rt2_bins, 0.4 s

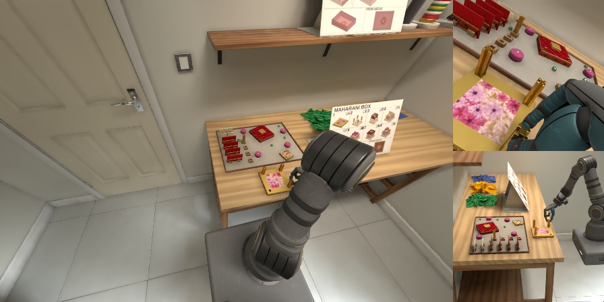R 299 -236 67, 5 28 -96, 100 -9 3, 3, tips 13 27 105, 13 48 106, 5 37 57. Base. Camera 15 140 680, 65 -15 -75, -23 -97 0

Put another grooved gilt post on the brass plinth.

0 128 128 128 128 128 128 237 127 122 129 127 134 130 128 128 128 128 128 128
